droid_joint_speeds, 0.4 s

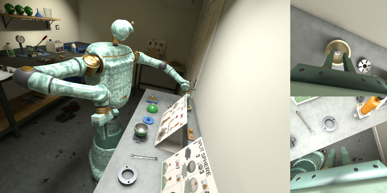R joints 59 94 -69 135 -143 89 11, 335 -424 222, 29 -18 -94, 12 -97 22, 19. L joints 75 51 -101 54 -114 54 25, 572 519 79, 33 17 -93, 46 -89 0, 28. Torso joints 465. Base. Camera 688 -801 733, -37 80 -47, 87 48 14

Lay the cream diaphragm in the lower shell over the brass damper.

[0.00, 0.00, 0.00, 0.00, 0.00, 0.00, 0.00, 0.83, -0.21, -0.15, 0.07, -0.28, 0.10, -0.20, -0.05, 0.74, 0.000, 0.000, 0.000, 0.000]
